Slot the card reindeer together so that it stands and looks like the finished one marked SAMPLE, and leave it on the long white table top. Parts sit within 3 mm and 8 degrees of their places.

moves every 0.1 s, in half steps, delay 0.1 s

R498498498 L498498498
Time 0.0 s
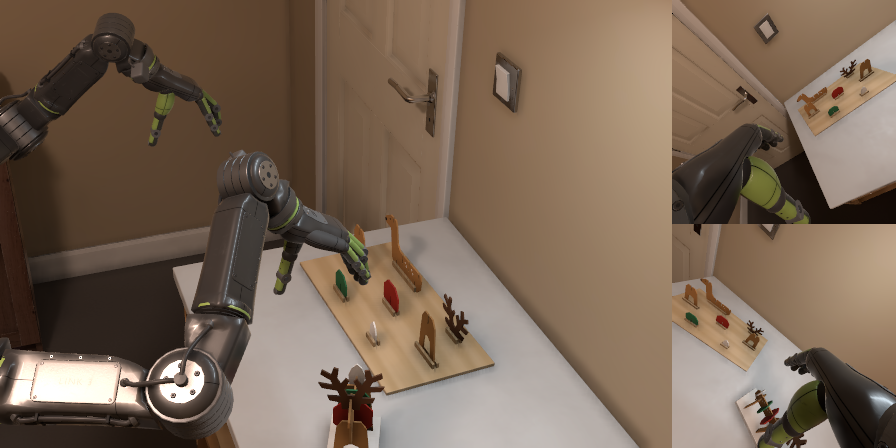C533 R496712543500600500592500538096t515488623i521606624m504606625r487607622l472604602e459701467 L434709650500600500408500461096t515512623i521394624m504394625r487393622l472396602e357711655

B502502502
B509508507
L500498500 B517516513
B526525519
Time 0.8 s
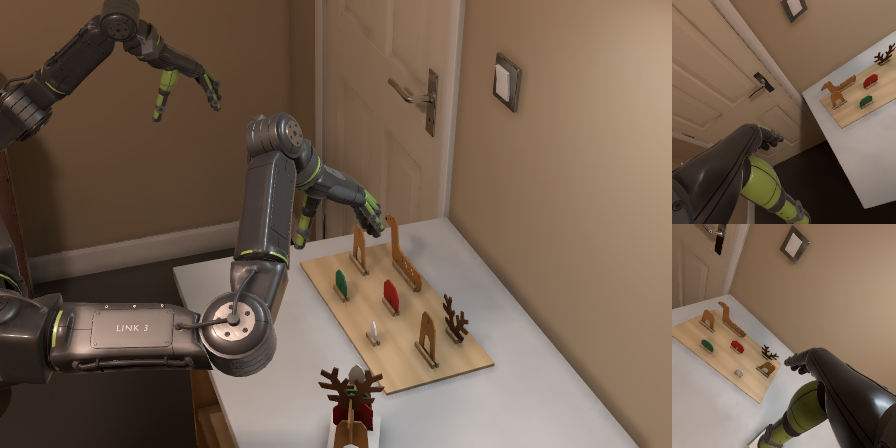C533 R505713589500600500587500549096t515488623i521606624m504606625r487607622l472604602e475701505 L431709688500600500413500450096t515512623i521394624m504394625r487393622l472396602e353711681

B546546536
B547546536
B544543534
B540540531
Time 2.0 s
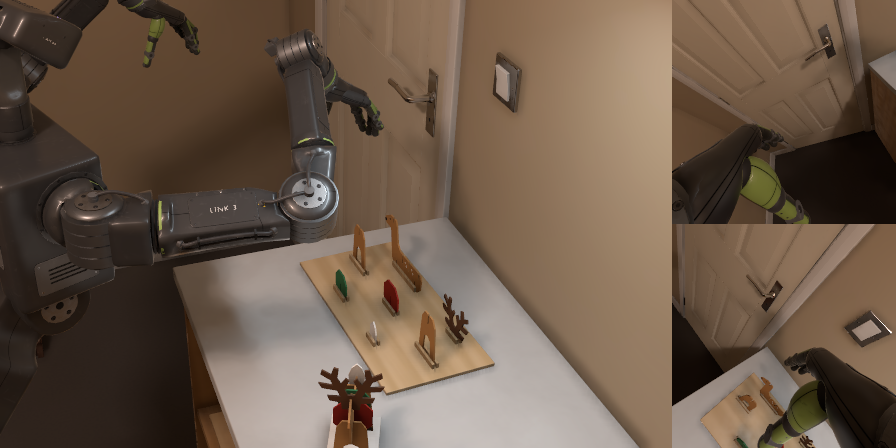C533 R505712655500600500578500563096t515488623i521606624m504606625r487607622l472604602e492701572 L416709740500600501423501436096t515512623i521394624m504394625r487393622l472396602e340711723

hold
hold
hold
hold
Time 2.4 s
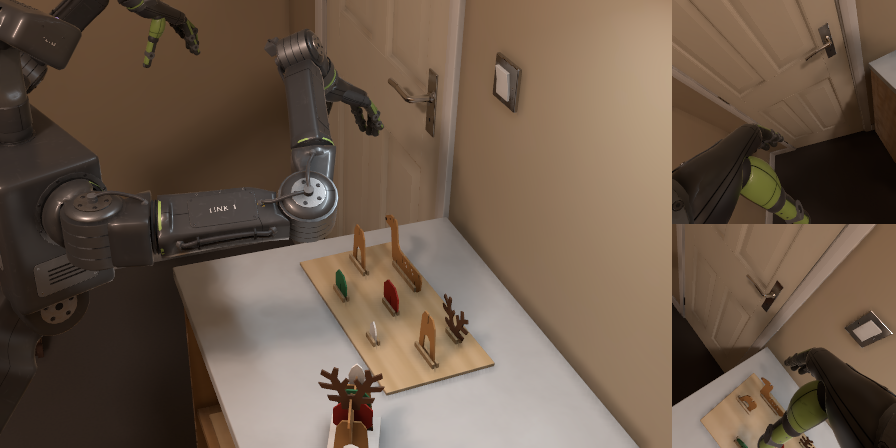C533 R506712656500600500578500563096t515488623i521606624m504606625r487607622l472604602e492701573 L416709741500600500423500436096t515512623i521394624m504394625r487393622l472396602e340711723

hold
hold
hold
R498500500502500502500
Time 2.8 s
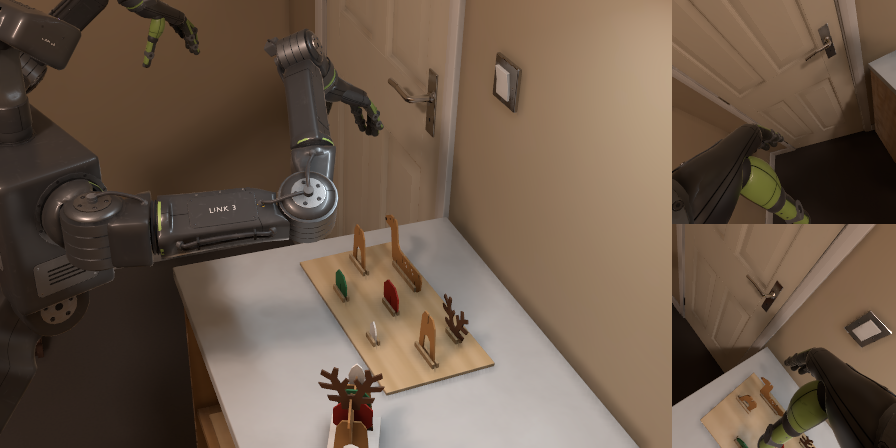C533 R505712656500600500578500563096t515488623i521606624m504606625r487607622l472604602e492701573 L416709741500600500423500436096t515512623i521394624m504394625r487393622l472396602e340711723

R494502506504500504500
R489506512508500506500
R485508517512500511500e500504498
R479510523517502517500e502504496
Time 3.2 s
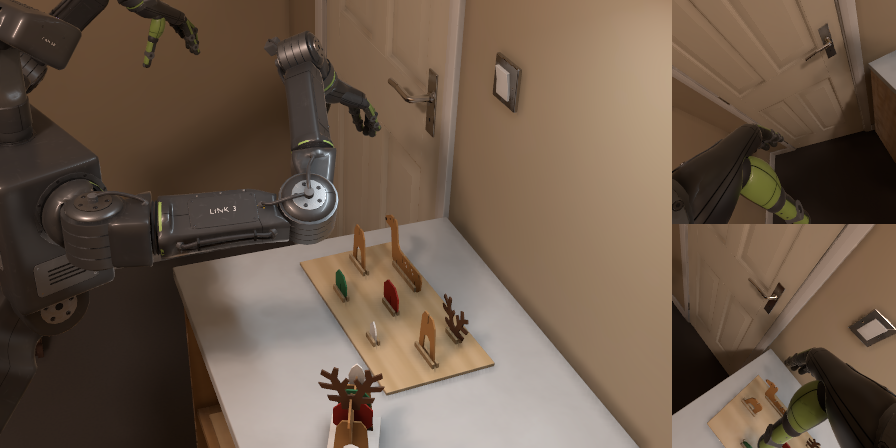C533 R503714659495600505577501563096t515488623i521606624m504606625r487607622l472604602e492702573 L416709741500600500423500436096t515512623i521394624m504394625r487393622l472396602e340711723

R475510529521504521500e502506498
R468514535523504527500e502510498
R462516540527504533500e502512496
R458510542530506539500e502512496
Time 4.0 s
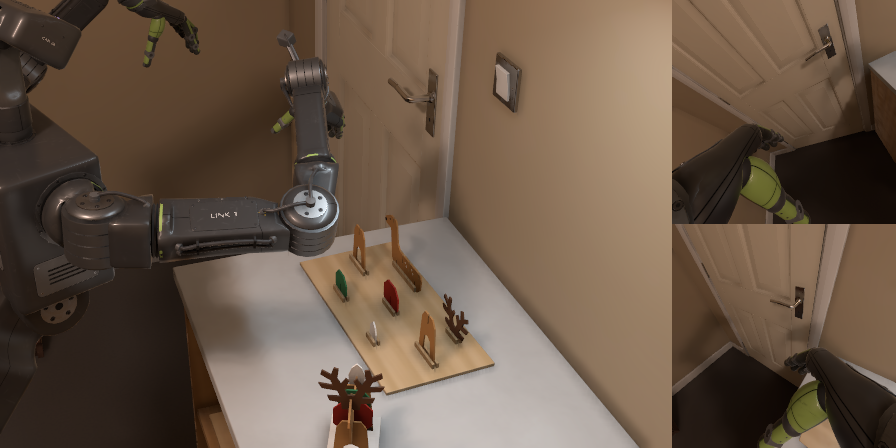C533 R483716680443566548578526557096t515488623i521606624m504606625r487607622l472604602e492707571 L416709741500600500423500436096t515512623i521394624m504394625r487393622l472396602e340711723

R454482540533520576500e500522492
R462476536532522583500e498526492
R475470533530524589500e498526492
R489464528528528595500e498524490
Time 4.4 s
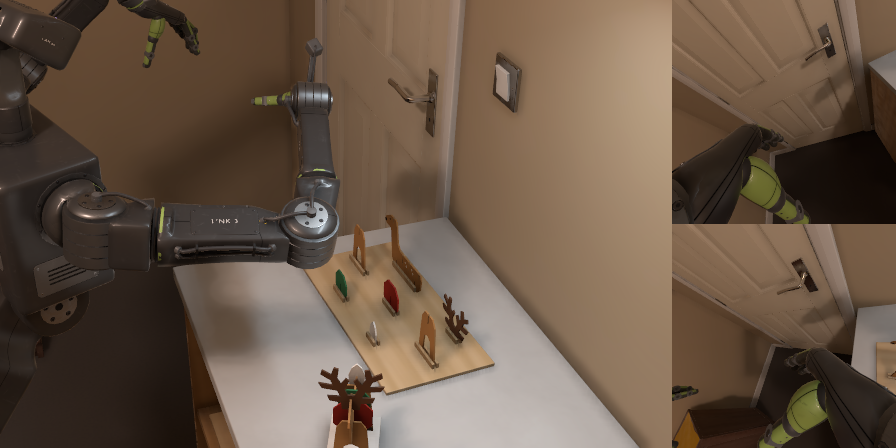C533 R475710689428518567564554555096t515488623i521606624m504606625r487607622l472604602e492712570 L416709741500600500423501436096t515512623i521394624m504394625r487393622l472396602e340710723

R507470520524530603500e498526490
R527468515525530609500e498520490
R548478508523532611500e497526488
R566490501521534615500e496528490
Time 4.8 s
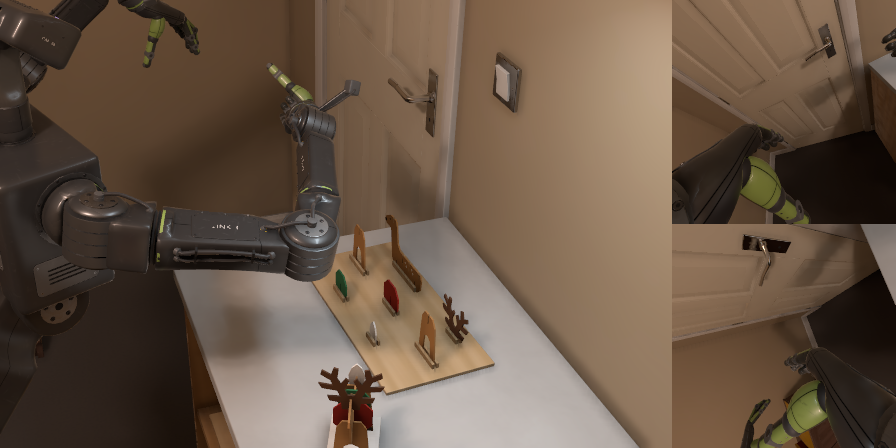C533 R481702694457455578520580557096t515488623i521606624m504606625r487607622l472604602e491717567 L416709741500600500423500436096t515512623i521394624m504394625r487393622l472396602e340711723

R582506492523536617500e496526490
R597524482523538617500
R605538473525540617500
R612548465529542615500e494524494
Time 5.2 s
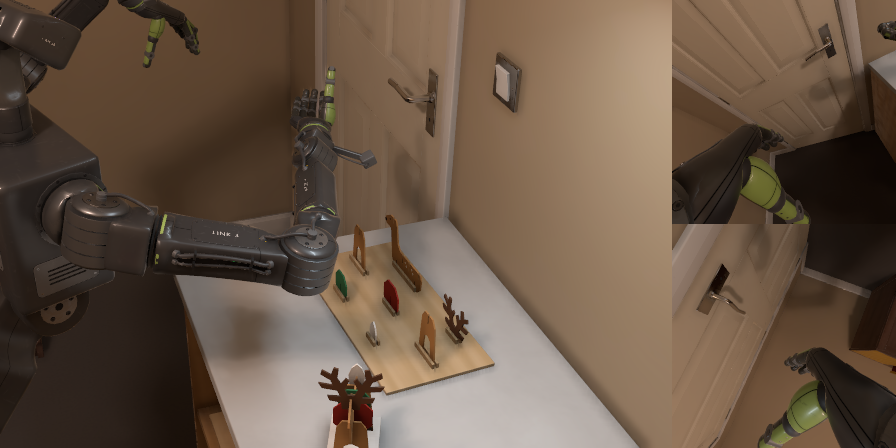C533 R505705691531436570470564571096t515488623i521606624m504606625r487607622l472604602e491721564 L416709741500600500423500436096t515512623i521394624m504394625r487393622l472396602e340711723

R616554457531546613500e496516502
R614550453533550606500e500500508
R604546451534554598500e501492516
R588542450532554589500e501488522
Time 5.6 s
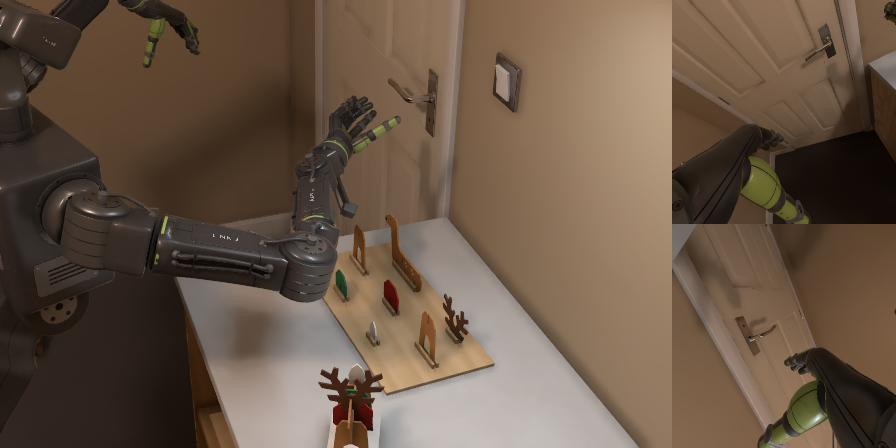C533 R532718680590475535468515594096t515488623i521606624m504606625r487607622l472604602e490723565 L416709741500600500423500436096t515512623i521394624m504394625r487393622l472396602e340711723

R568544451528552581500e501486524
R554546448527552575500e503478524
R538550448525552571500e501482522
R524546447523552567500e501480524
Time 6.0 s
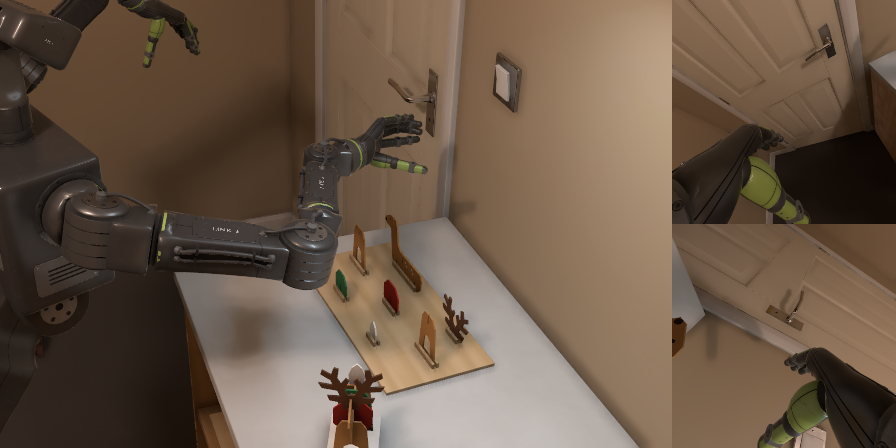C533 R545732668596528498506487599096t515488623i521606624m504606625r487607622l472604602e491719569 L416709741500600500423500436096t515512623i521394624m504394625r487393622l472396602e340711723

R512544448523552563500e501480522
R502538450521552559500e501478522
R496528454522550555500e499484516
R494518460524548551500e499484512
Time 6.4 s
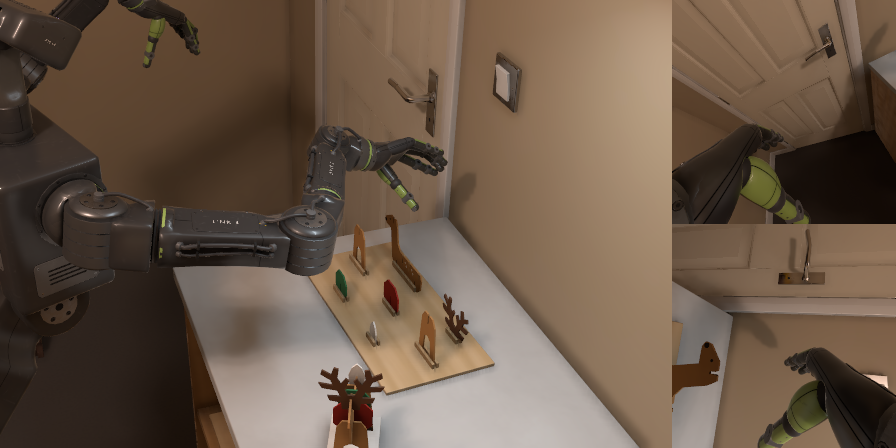C533 R545743656563573473554484583096t515488623i521606624m504606625r487607622l472604602e491715573 L416709741500600500423500436096t515512623i521394624m504394625r487393622l472396602e340711723

R490514466524546547500e500484510
R485506469522544541500e500484510
R483502475518540537500e499484512
R481500481517536533500e500484510
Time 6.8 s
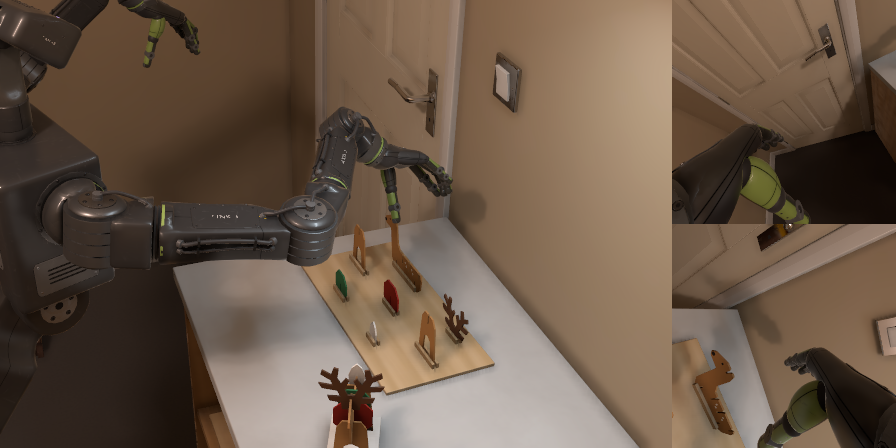C533 R541746650528592471580494560096t515488623i521606624m504606625r487607622l472604602e491712574 L416709741500600500423500436096t515512623i521394624m504394625r487393622l472396602e340711723

R481498485515530529500e500488506
R485496487511526525500e500488510
R486496489507520518500
R488496491505514514500
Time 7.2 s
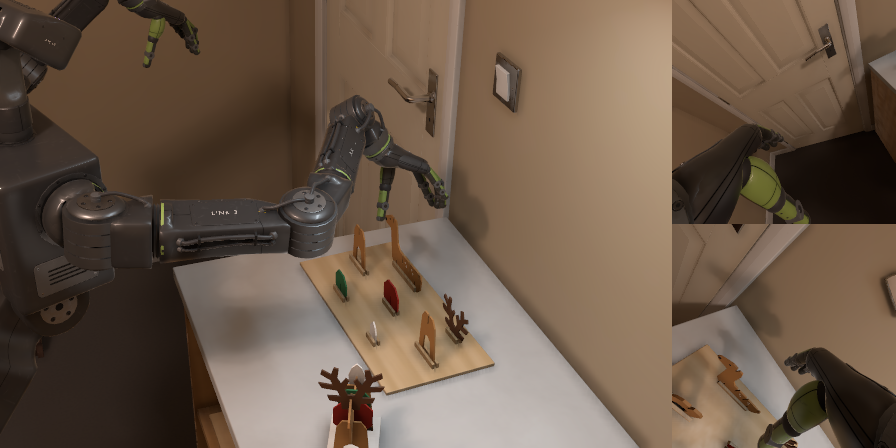C533 R537746649509596475589504545096t515488623i521606624m504606625r487607622l472604602e491709575 L416709741500600500423500436096t515512623i521394624m504394625r487393622l472396602e340711723

R492496494504510510500
R496498496
hold
R498498496500500500500
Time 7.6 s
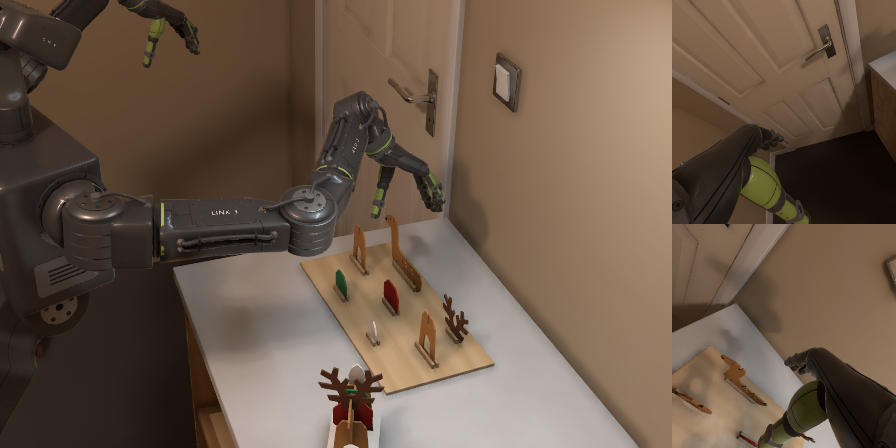C533 R536746648503597476591507541096t515488623i521606624m504606625r487607622l472604602e491709576 L416709741500600500423500436096t515512623i521394624m504394625r487393622l472396602e340711723

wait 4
R498496496
hold
hold
hold
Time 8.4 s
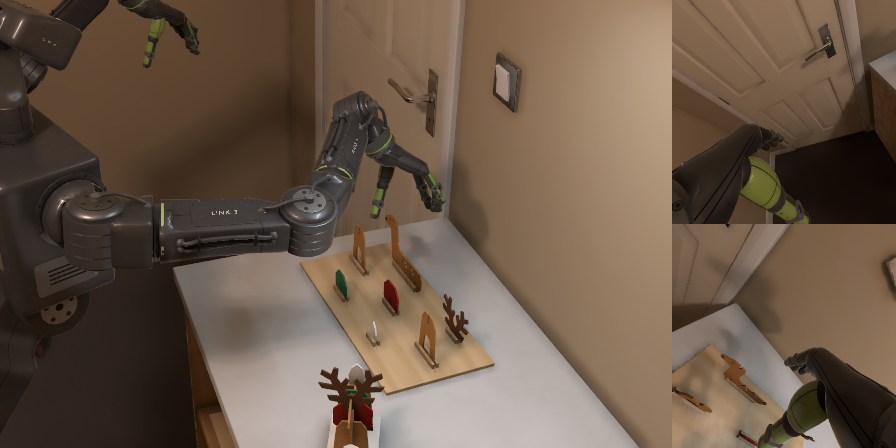C533 R535745648503597476591507541096t515488623i521606624m504606625r487607622l472604602e491709575 L416709741500600500423500436096t515512623i521394624m504394625r487393622l472396602e340711723

R502522504502500500500t500509501i500491501m500490500r500491500l500493504
R504548508t500512501i500488501m500488500r500488500l500491505
R504570508502500498500t500514501i500487500m500488500r500488500l501491504
R502574504t500512500i500489500m500488500r500488500l501490504e496528502
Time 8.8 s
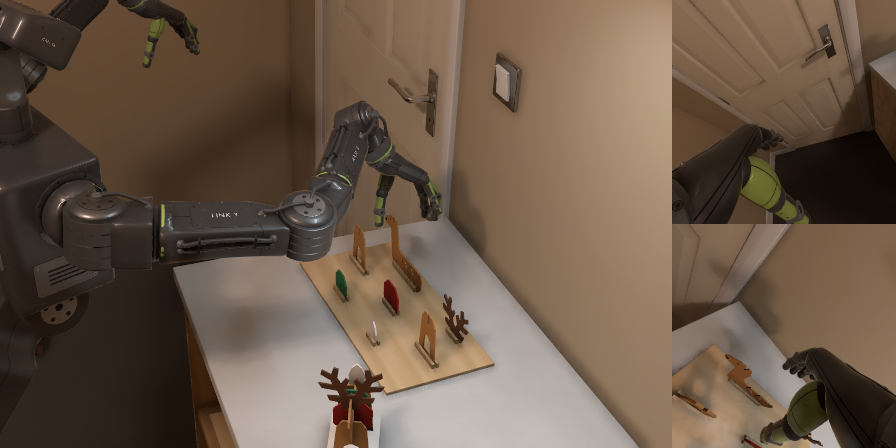C533 R536754650503597477591506541079t515500624i521593625m504595625r488595622l472596607e490714576 L416709741500600500423500436096t515512623i521394624m504394625r487393622l472396602e340711723

R500562500t500512500i500488500m500488500r500488500l500492502e496522500
R498540496t500512500i500487500m500488500r500488500l500484502
R496522496t500512500i500488500m500488500r500488500
Rt500510500i500488500m500488500r500488500l500489500
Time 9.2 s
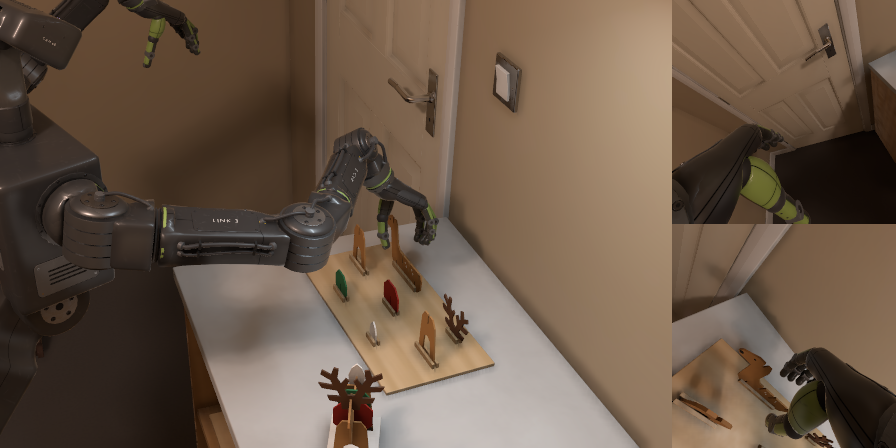C533 R536765650504597478591506541045t515516625i521576625m504577625r488578622l472578610e490718576 L416709741500600500423500436096t515512623i521394624m504394625r487393622l472396602e340711723

R500498498t500509500i500488500m500488500r500488500l500490499
Rt500509500i500495500m500493500r500495500l500491500
Rt500505500i500495500m500495500r500495500l500495500
Rt500504500i500498500m500497500r500496500l500498500
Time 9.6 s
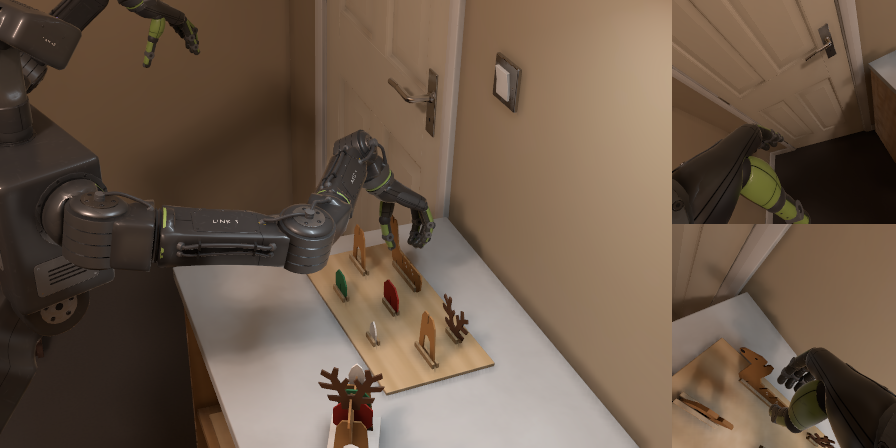C533 R536765650504597478591506541027t515525625i521567625m504568625r488569622l472568609e490718576 L416709741500600500423500436096t515512623i521394624m504394625r487393622l472396602e340711723

Rm500499500
R498508498t500507498i500496499m500497499
R498524498502498500500t500504499i500498499m500498499
R498536498t500501500i500501500m500499500
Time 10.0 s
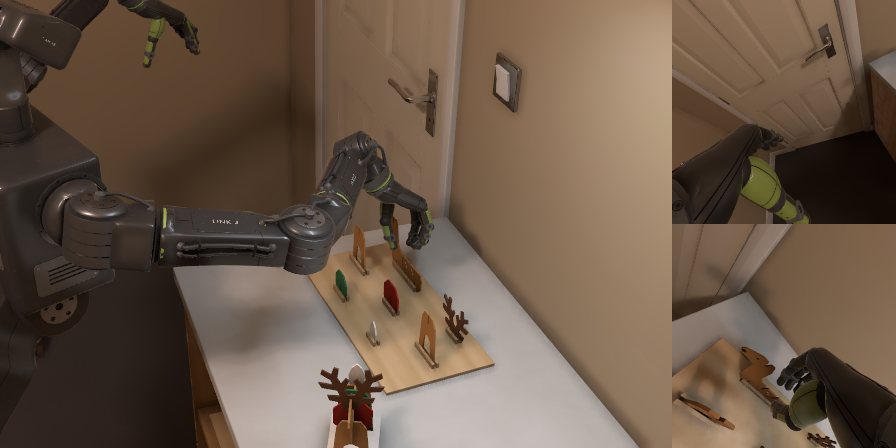C533 R536769650504598478591506542018t515530623i521563625m504565625r488566622l472568609e490719576 L416709741500600500423500436096t515512623i521394624m504394625r487393622l472396602e340711723

R498536496t500498501i500502501
R498528498
R498520498
R498510498
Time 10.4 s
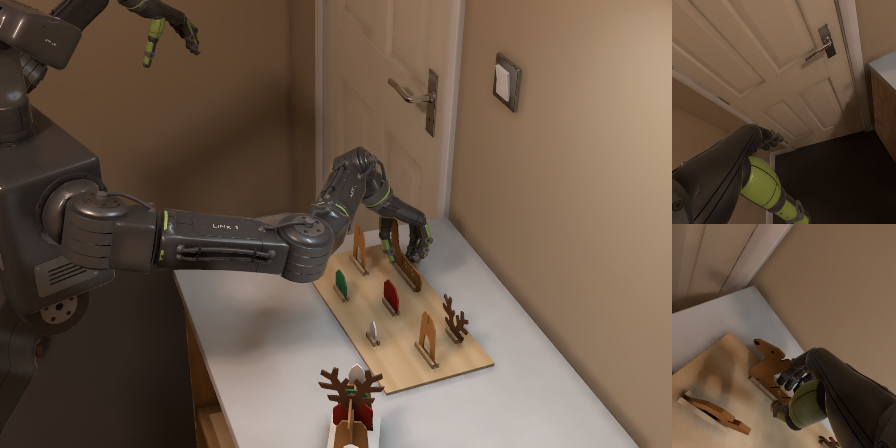C533 R536775650504598478590506542022t515528624i521565626m504565625r488566622l472568609e489722576 L416709741500600500423500436096t515512623i521394624m504394625r487393622l472396602e340711723

hold
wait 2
Rt500508499i501495499m500494498
Rt501510498i501493498m500493497
Rt501510498i500493498m500493497
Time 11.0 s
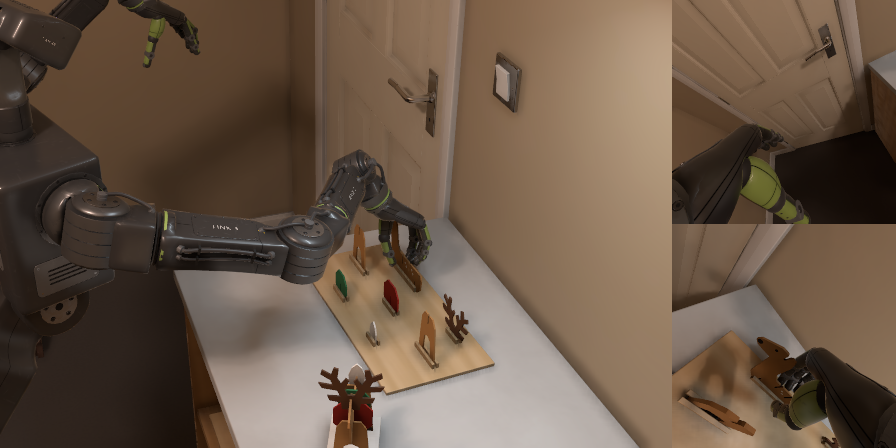C533 R536775650504598478590506542011t515534624i522561625m504560623r488566622l472568609e489723576 L416709741500600500423500436096t515512623i521394624m504394625r487393622l472396602e340711723

Rt501509499i500493498m500494497
Rt501508499i499493498m500494497
Rt501509498i499493497m500494496
Rt502511497i499493498m500494497
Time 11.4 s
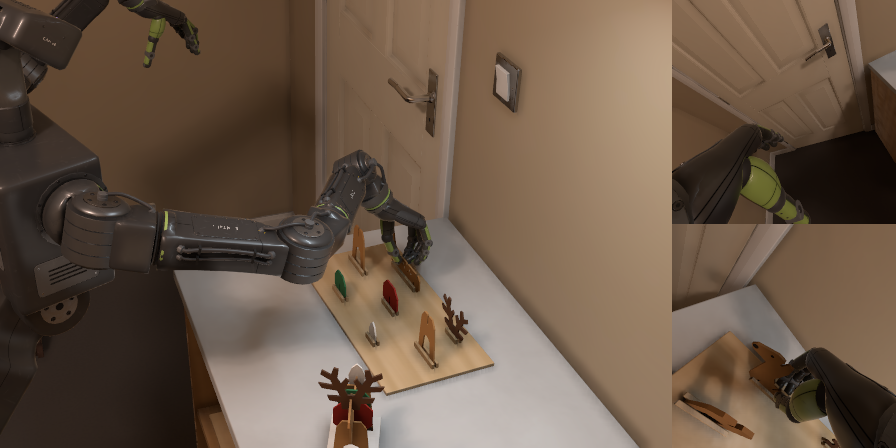C533 R536775650504598478591506542000t516542623i521557624m504556621r488566622l472568609e489723576 L416709741500600500423500436096t515512623i521394624m504394625r487393622l472396602e340711723

Rt502513495
Rt502515494i500494498
Rt501515493
Rt501516493
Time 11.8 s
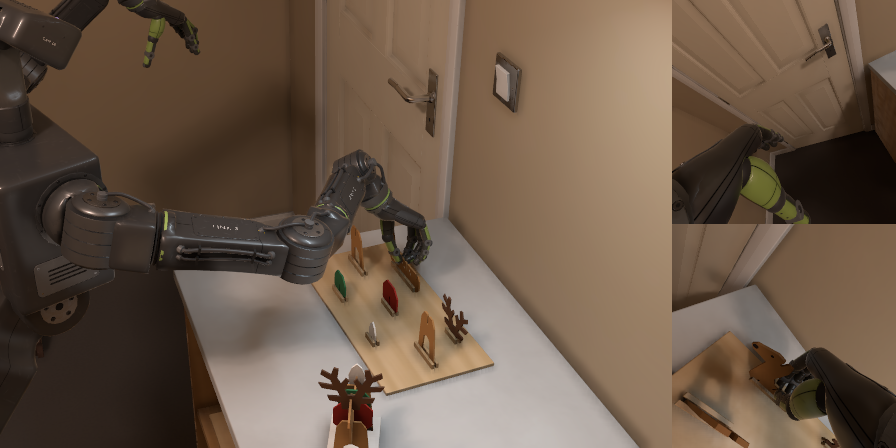C533 R536775650504598478590506542000t517543623i522557624m503556621r488566622l472568609e489723576 L416709741500600500423500436096t515512623i521394624m504394625r487393622l472396602e340711723

hold
L500498496
L512500491498500498500
L541502476496502492500e520498501
L580504451493502482500e540502500
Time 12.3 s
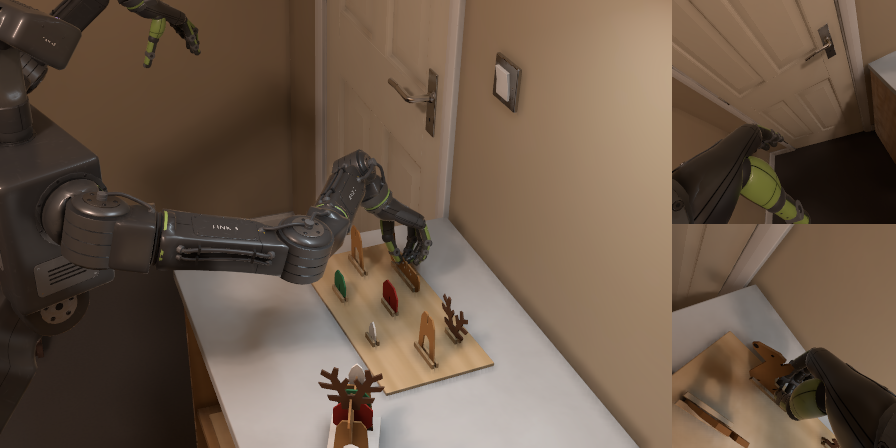C533 R536775650504598478590506542000t516544623i522557624m503556621r488566622l472568609e489723576 L418710740502600499423501436096t515512623i521394624m504394625r487393622l472396602e342711724

L618506419485504473500e558502499
L645510384477506469500e574500495
L657508353471508467500e587498490
L654508321465512466500e597496482
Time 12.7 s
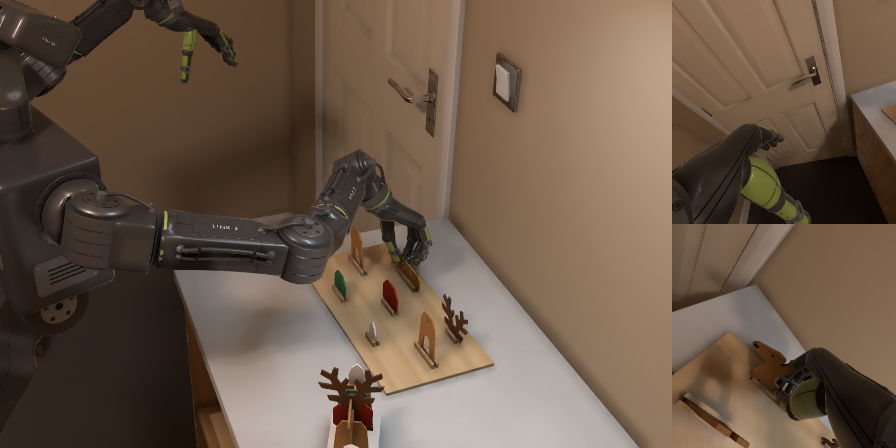C533 R536775650504598478590506542000t516544623i522557624m503556621r488566622l472568609e489723576 L446712721521597486422508438096t515512623i521394624m504394625r487393622l472396602e357710722

L637508298459514470500e595492476
L609510293455516476500e585488474
L579510299455516482500e579488469
L552514318458516490500e572490467
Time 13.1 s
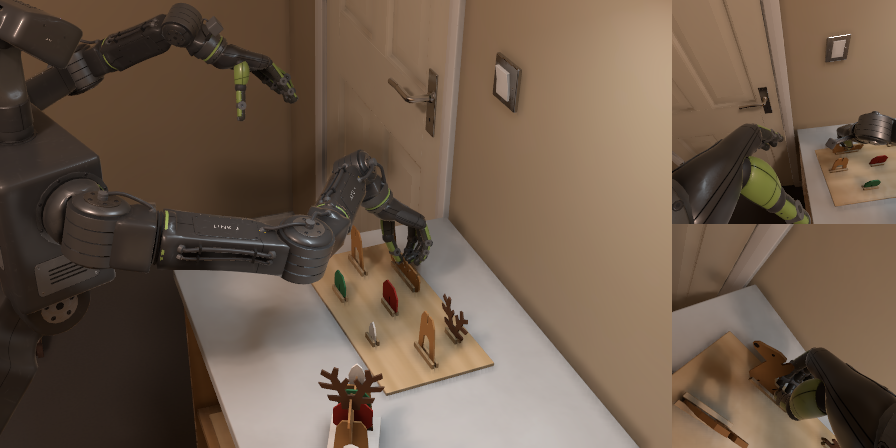C533 R536775650504598479590506542000t516544623i522557624m503556621r488566622l472568609e489723576 L476714672535580452416505446096t515512623i521394624m504394625r487393622l472396602e377708717

L530508353464514494500e551490474
L512508398474508497500e537492480
R498498500500500498500 L502504446486504499500e516498491
L497500480494502500500
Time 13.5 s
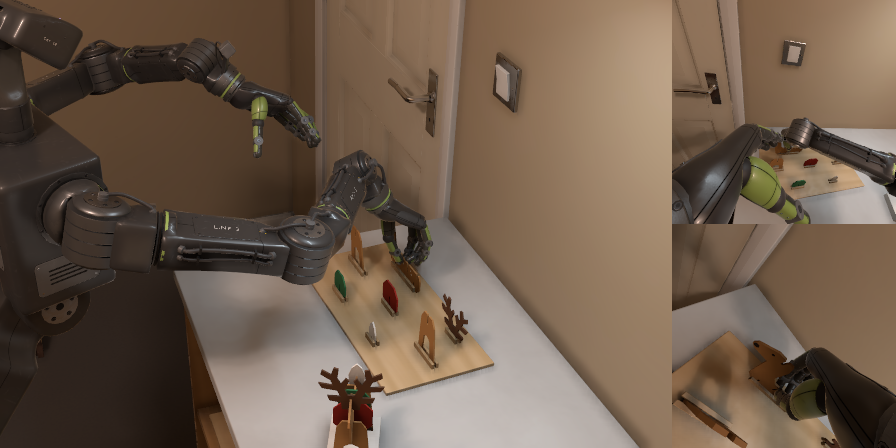C533 R536775649504598479590505542000t516544623i522557624m503556621r488566622l472568609e489723575 L481716648533569436412497452096t515512623i521394624m504394625r487393622l472396602e385706712

hold
hold
hold
hold
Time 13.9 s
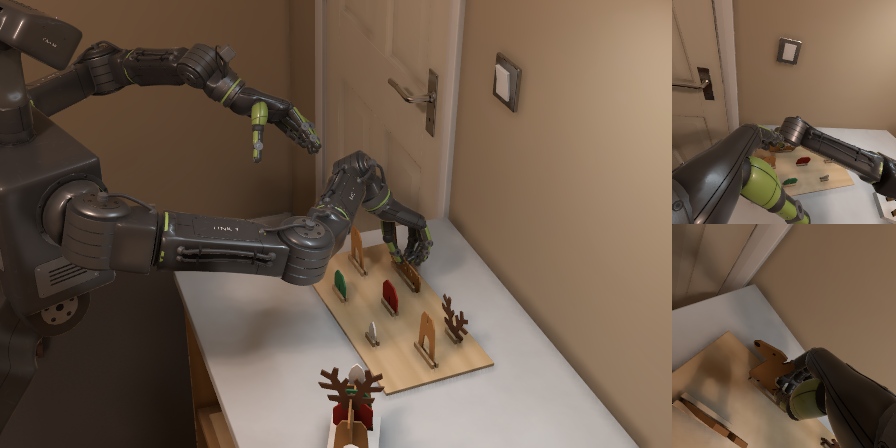C533 R536775649505598479590505542000t516544623i522557624m503556621r488566622l472568609e489723575 L481716648533568435412497452096t515512623i521394624m504394625r487393622l472396602e385706712

hold
L496496502
L494496502
hold
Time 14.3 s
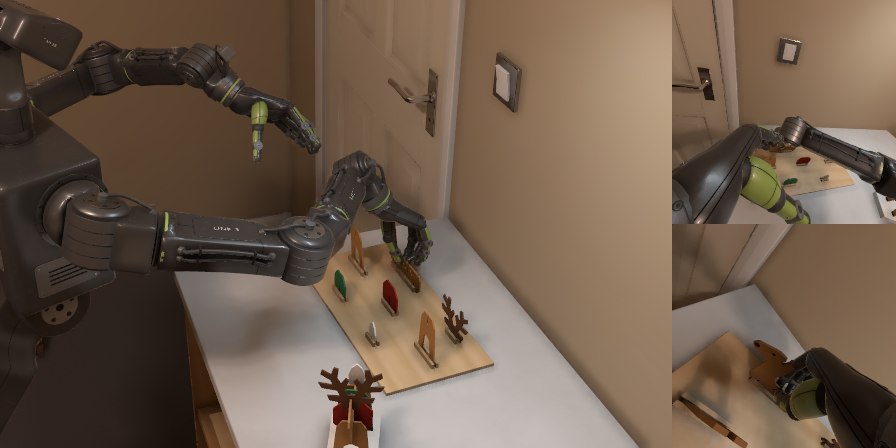C533 R536775649505598479590505542000t516544623i522557624m503556621r488566622l472568609e489723575 L481716648533568435412497452096t515512623i521394624m504394625r487393622l472396602e385706712

hold
hold
Lm500503500
Li498500500m500520498r500513502l500503502
Li496500500m500547483r500546492l502524507
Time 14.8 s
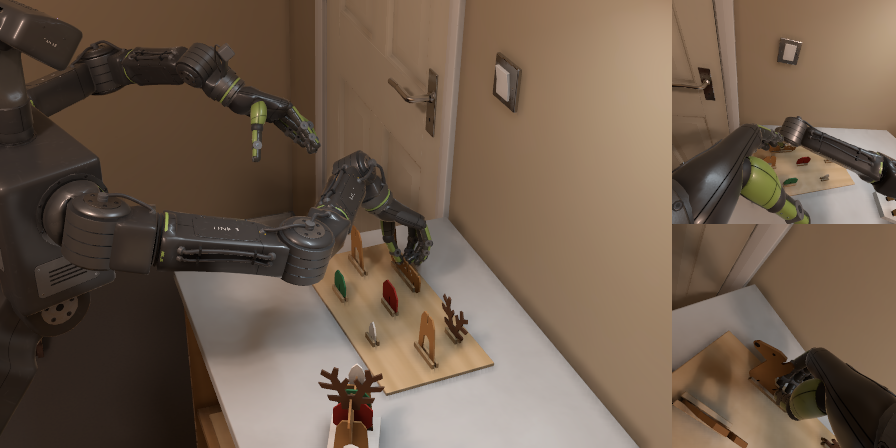C533 R536775649505598479590505542000t516544623i522557624m503556621r488566622l472568609e489723575 L481716648533568435412497452096t515512623i520394624m504408624r487402623l472398604e385706712

Li495500500m502555459r502561468l506556494
Lm503538455r503548450l507560465
Li498500500m502514469r502520455l504536454
Ll501508468
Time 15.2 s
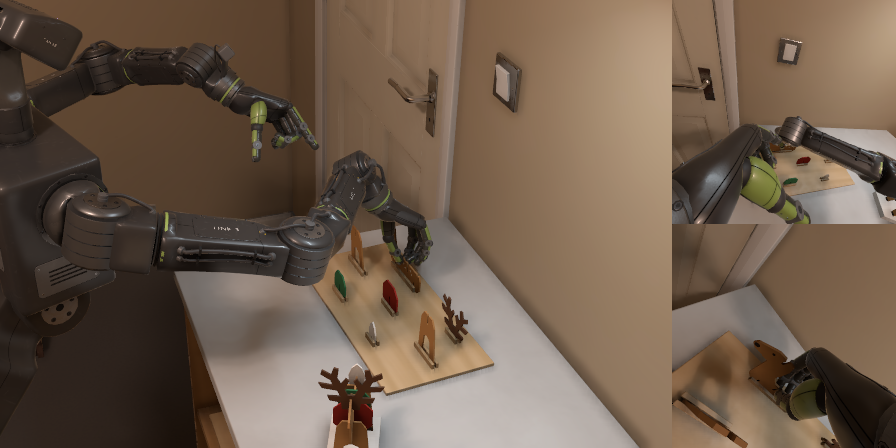C533 R536775649505598479590505542000t516544623i522557624m503556621r488566622l472568609e489723575 L481716648533568435412497452071t515512623i516395624m506456577r490461571l478462568e385706712

Lm500500496l500499486
L498498500t500498501i500502501r500499498
L515500517t500488501i500511501l501500497
L538504540i500512501
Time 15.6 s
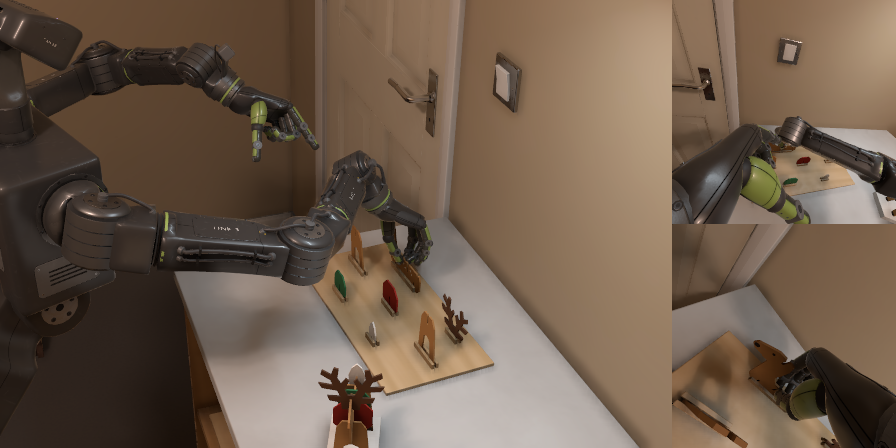C533 R536775649505598479590505542000t516544623i522557624m503556621r488566622l472568609e489723575 L482716649533568435412497452067t515509624i515399625m506456575r490460566l478461560e385706712

L553518558t500487501i500513500
L561532565500500498500i500512500
L559550561t500494499i500513500
L556562552500498498500t500491499i500513500e521528483
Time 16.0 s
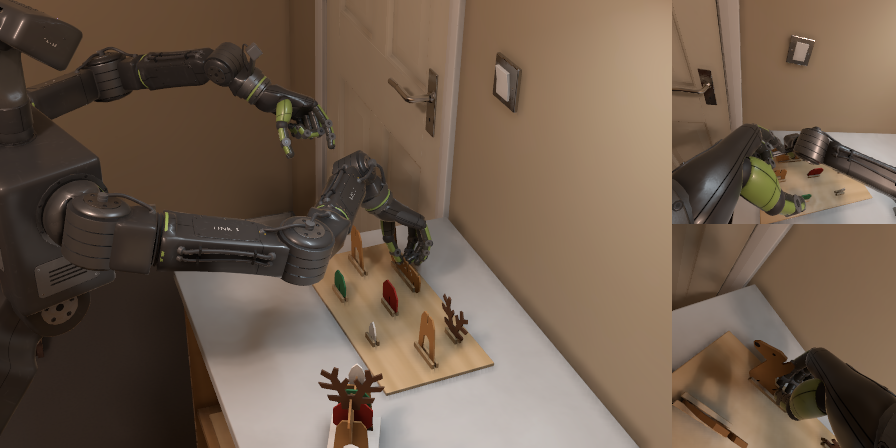C533 R536775650505598479590505542000t516544623i522557624m503556621r488566622l472568609e489723575 L495723662533568435412497453044t515496625i515417625m506456575r490460566l479461560e389711710

R496480500 L548576542t500490500i500512500
R498456500 L541584534500498498500t500490500i500512500
R498428498 L533594523t500490500i500510500
R498410496 L525598515500498498500t500491500i500505500
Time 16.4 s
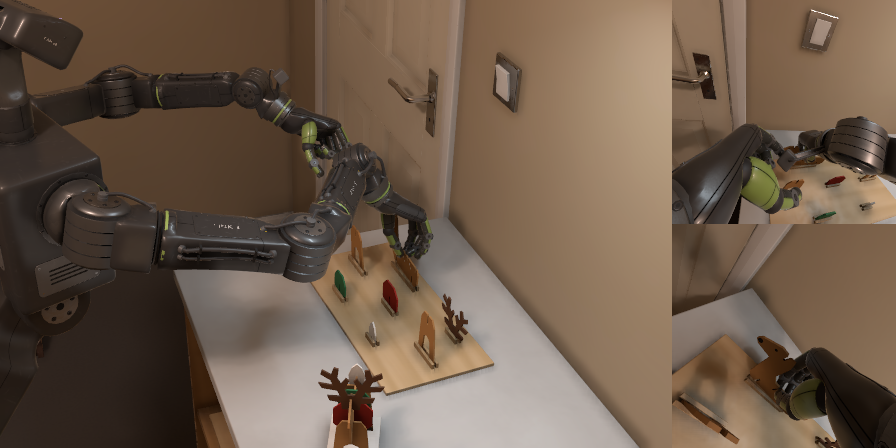C533 R536767649505598479590505542000t517544623i522558624m503556621r488566622l472568609e490719575 L505741670533568435412497452024t515483625i516432625m506456575r490460566l479461560e392720705

R500400494 L518598507t500490500i500503500
R502400490e506450500 L512598501t500499500i500503500e511546474
R505412482 L508582494t501489497i502514496m500500498r500500498l500500498e509536476
R507432474 L504558490500498498500t500497500i500501500m500501500r501500500l500500499e507528480
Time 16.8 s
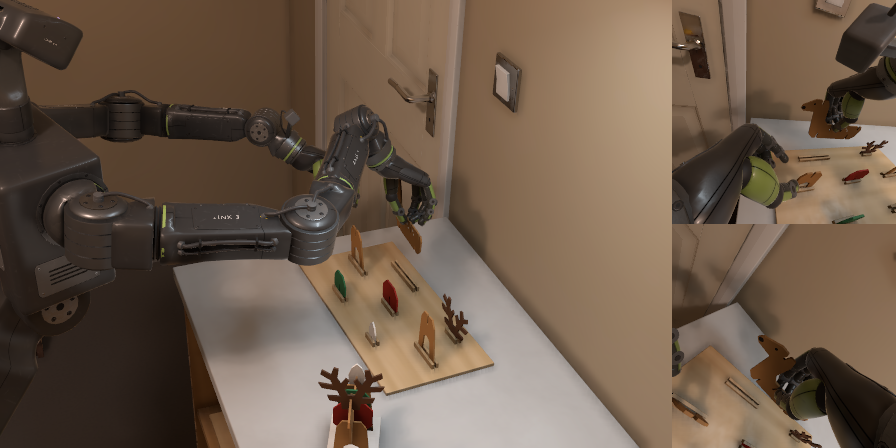C533 R537747647505598479590505542000t517544623i522558624m503556621r488566622l472568609e491710573 L508762671534568435412498452013t515475624i516438625m506456574r490460566l479461559e394729700

R505458478500500502500 L500532492t501486497i501510497m500500498r500500499l500500499
R500484490 L498510496t499502501i498494502m500500501r500500501l500500501
Lt499502501i498494501
Li499492502
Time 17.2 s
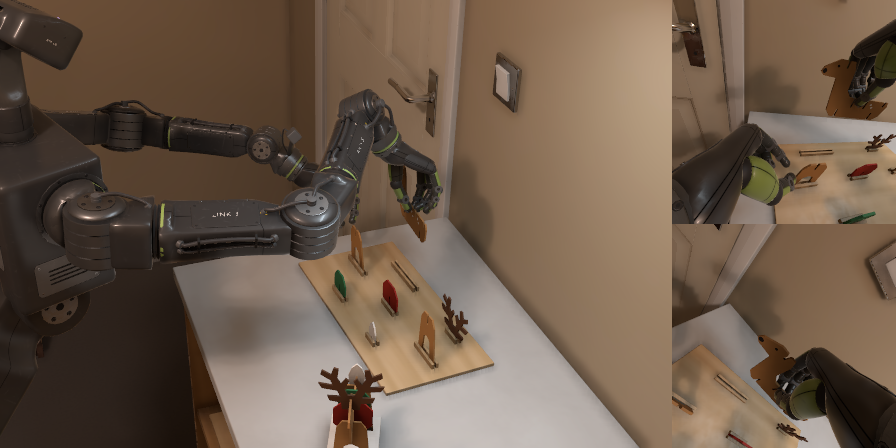C533 R538742644504598479590506542000t517544623i522558624m503556621r488566622l472568609e492707571 L509767670535568435413498452008t515470624i515438625m506456574r490460566l478461559e395732699

hold
R498496500
hold
L496494500
hold
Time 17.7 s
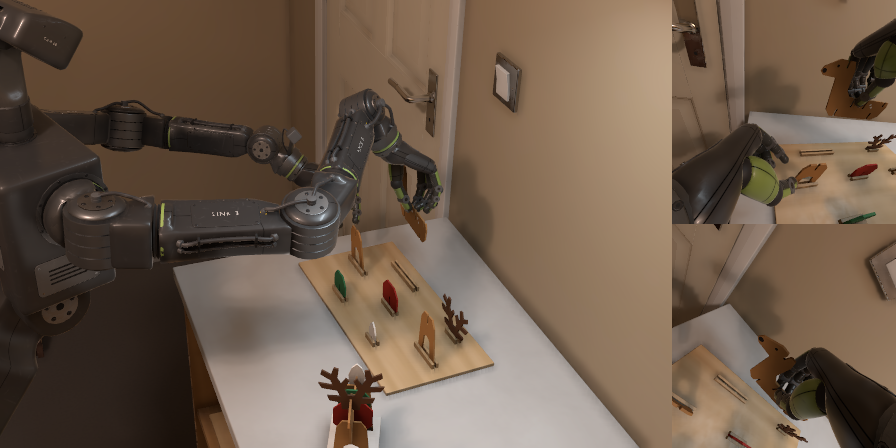C533 R538742644504598479590506542000t517544623i522558624m503556621r488566622l472568609e492707572 L509766670535568435413498451011t515472625i515435626m506456574r490460566l478461560e395732699

hold
hold
L501508486
L503518472500500502500
L505522470
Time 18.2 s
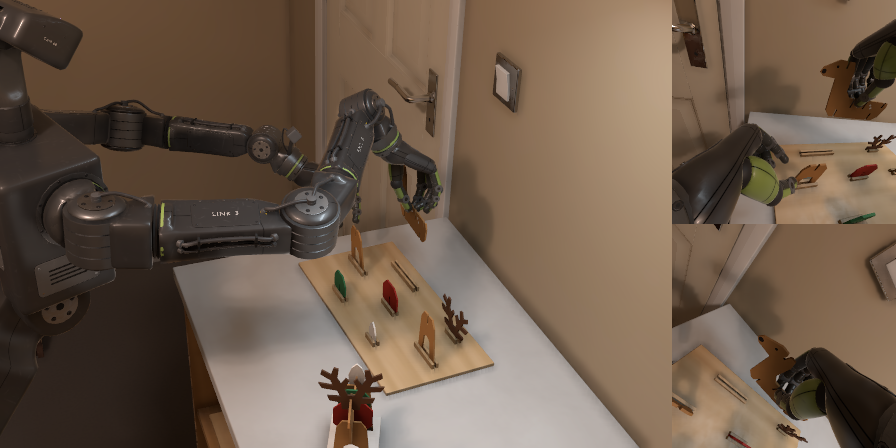C533 R538742644504598479590506542000t517544623i522558624m503556621r488566622l472568609e492707572 L509768668535568435413498452011t515472625i515435626m506456574r490460566l478461560e396732697

L505520478
L503514484
L500508490
L500502494
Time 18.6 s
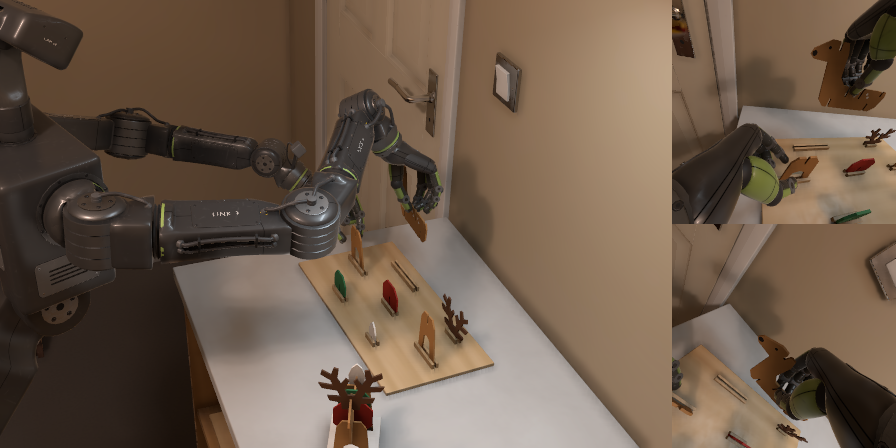C533 R538742644504598479590506542000t517544623i522558624m503556621r488566622l472568609e492707572 L511772664534568435413497451011t515472625i515435626m506456574r490460566l478461560e398734695

L498500498
hold
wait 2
Lt500494500i500505500
hold
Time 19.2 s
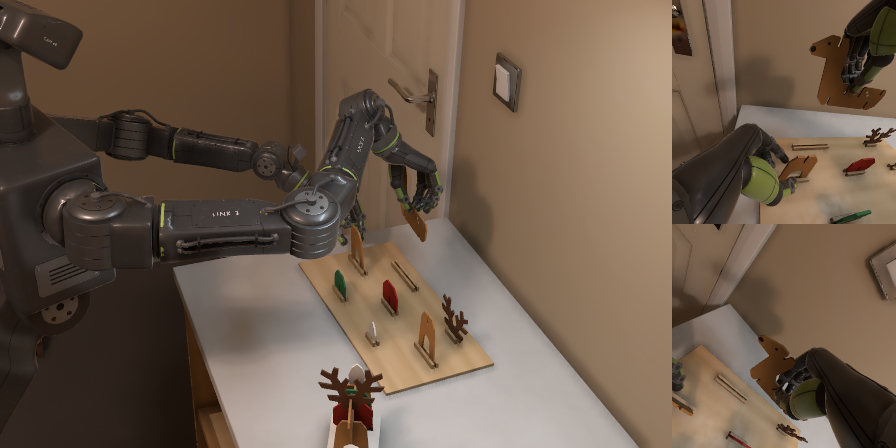C533 R538742644504598479590506542000t517544623i522558624m503556621r488566622l472568609e492707572 L511772663534568435413498451009t515471625i515436626m506456574r490460566l478461560e398734694

Lt500494500i500506500
Lt500495500i501506500
Lt500495500i501506500
Lt500495500i501506500
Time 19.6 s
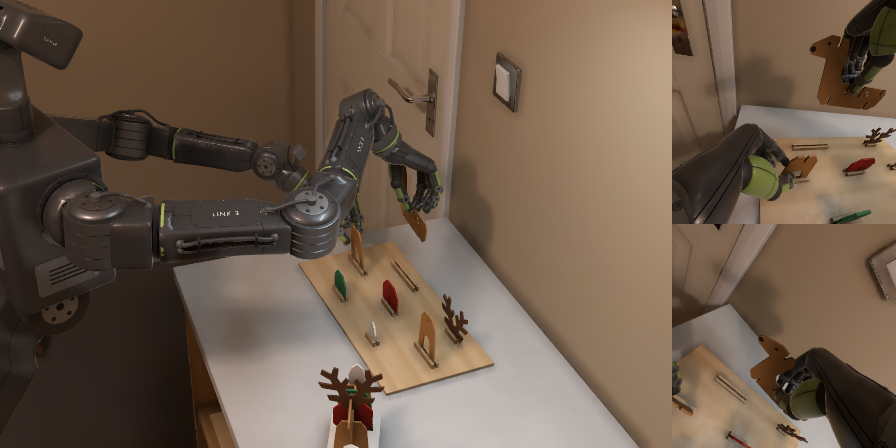C533 R538742644504598479590506542000t517544623i522558624m503556621r488566622l472568609e492707572 L511772663534568435413498451000t515464625i516443626m506456574r490460566l478461560e398734694

Lt500495500i501506500
Lt500496500i500503499
Lt501495498i501506498m500500499r500500499l501500499
Lt501494497i501508497m500500497r500500497l501500497
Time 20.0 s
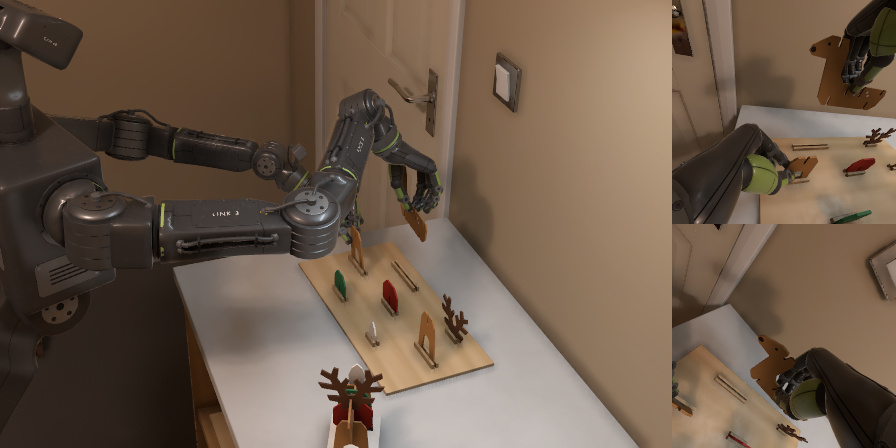C533 R538742644504598479590506542000t517544623i522558624m503556621r488566622l472568609e492707572 L511772663534568435413498451000t515461625i516446626m506456574r490460566l478461560e398734694

L496494500t501493497i502509497
L496480500i501509497m500500497r500500497l501500497
L496462500m500500497r500500497l501500498
L496452500m500500497r500500497l500499498
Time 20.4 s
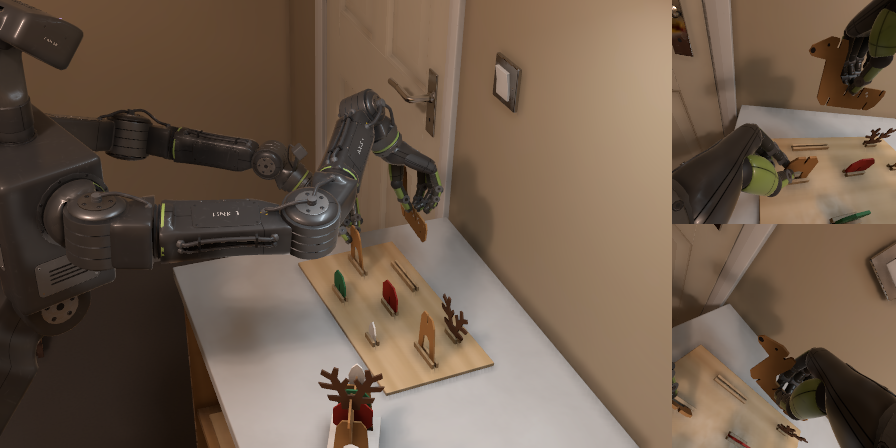C533 R538742644504598479590506542000t517544623i522558624m503556621r488566622l472568609e492707572 L511770663534568435413498451000t515461624i516447626m506456571r490460563l479461556e398733695

L496450500
L498466500m500500497r500499498l500499498
hold
hold
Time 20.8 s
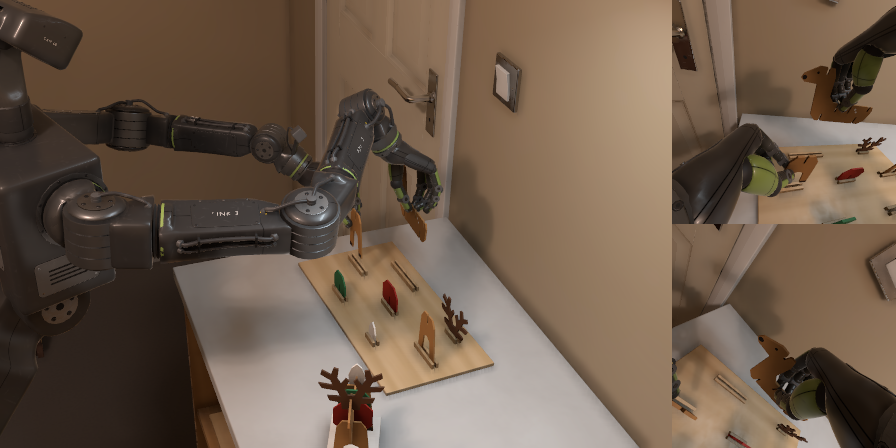C533 R538742644504598479590506542000t517544623i522558624m503556621r488566622l472568609e492707572 L511762663534568435413498451000t515461624i516447626m506456567r490459560l479460554e398730697

L496498500m500500498r499499499l500499499
R492496502500498500500 L490498502
R470496511500484500500 L458496510500494500500
R447494520500470498500 L421494521500486500500e433506557
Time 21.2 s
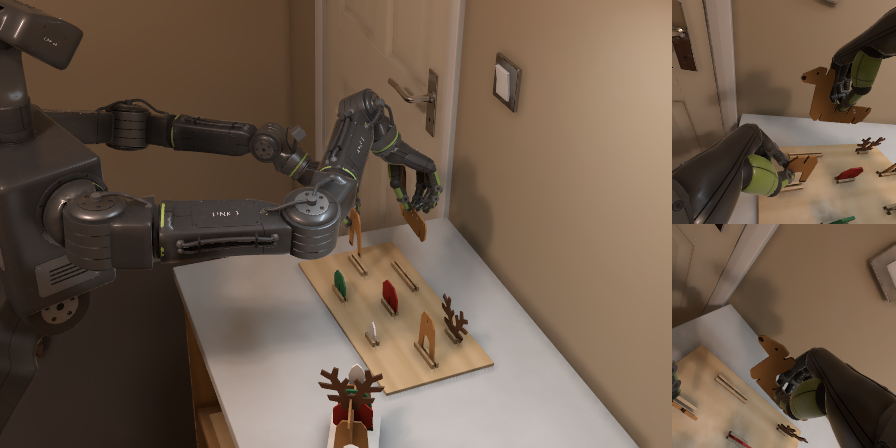C533 R536742645505598479588506547000t517544623i522558624m503556621r488566622l472568609e492708571 L508762664535568436413497450000t515461624i516447626m506456565r490458559l478459553e395730699

R439494523500464498500 L399494528500482500500
R443496520500464500500 L395496527498480500500
R449498518500464502500 L395500525498478500500
R451500516500464502500 L395500523498476500500
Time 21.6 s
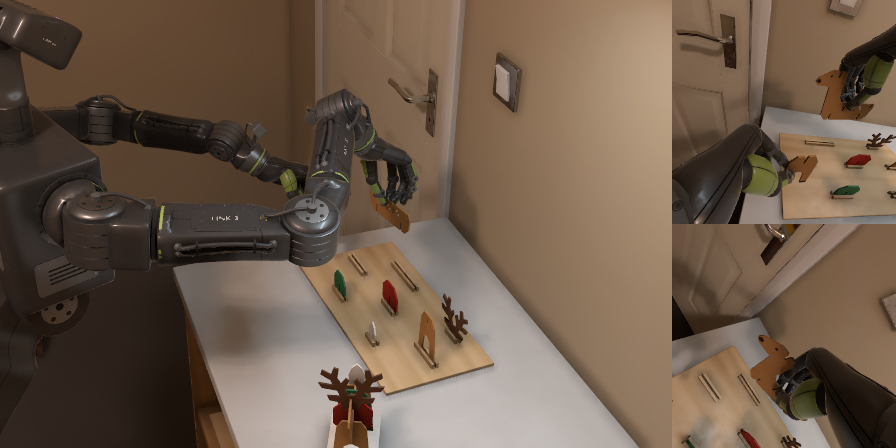C533 R523741650512597481570505571000t517544623i522558624m503556621r488566622l472568609e492709568 L484762671546568443424498435000t515461624i516447626m506456565r490458559l478459553e375735711

R455498516500464500500 L395500525498474502500
R455498514502464500500 L395502525498474502500e409516520
R457498514502462500500 L395502525498476500500e407508516
R457500514500462502500 L395502525498476500500e407506510
